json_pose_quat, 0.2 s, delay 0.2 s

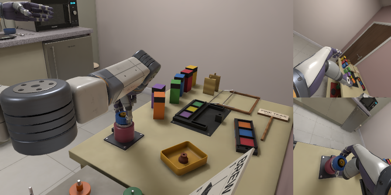R 548 -403 91, 0 0 -100, 44 90 0, 52, tips 15 12 124, 24 80 125, 7 80 126, -10 40 66, -21 39 59. L 587 49 386, 28 -94 -17, -96 -27 -6, 96, tips 15 12 123, 21 -106 124, 4 -106 125, -13 -107 122, -28 -104 102. Camera 30 -847 471, 75 51 -42, 57 -82 2
{"right": {"position": [0.548, -0.403, 0.091], "rotation": [0.002, 0.226, 0.974, 0.001], "gripper": 0.052, "thumb": [0.015, 0.012, 0.124], "index": [0.024, 0.080, 0.125], "middle": [0.007, 0.080, 0.126], "ring": [-0.010, 0.040, 0.066], "little": [-0.021, 0.039, 0.059]}, "left": {"position": [0.587, 0.049, 0.386], "rotation": [0.368, 0.599, -0.477, 0.527], "gripper": 0.096, "thumb": [0.015, 0.012, 0.123], "index": [0.021, -0.106, 0.124], "middle": [0.004, -0.106, 0.125], "ring": [-0.013, -0.107, 0.122], "little": [-0.028, -0.104, 0.102]}}

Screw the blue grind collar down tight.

{"right": {"position": [0.547, -0.403, 0.090], "rotation": [0.000, 0.378, 0.926, -0.001], "gripper": 0.034, "thumb": [0.016, 0.036, 0.120], "index": [0.023, 0.067, 0.124], "middle": [0.006, 0.069, 0.122], "ring": [-0.010, 0.040, 0.061], "little": [-0.021, 0.039, 0.056]}}
